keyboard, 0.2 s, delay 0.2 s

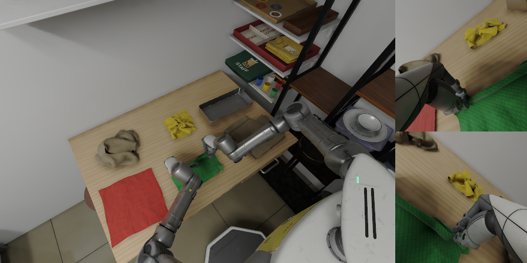R 72 1053 584, 0 100 0, -58 0 82, 0, tips 16 37 135, 24 51 135, 7 52 136, -11 51 131. L -105 1052 459, 1 100 0, 58 -1 -81, 0, tips 17 -41 135, 26 -54 136, 7 -54 136, -11 -51 131. Base. Camera 1087, 1 83 56, 100 -2 0

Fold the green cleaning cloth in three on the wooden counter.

R> z41 thumb -2 -16 0 index 0 18 -1 middle 0 15 0 ring 0 14 0 L> z41 thumb -2 18 1 index 1 -16 0 middle 0 -16 0 ring 1 -13 -1
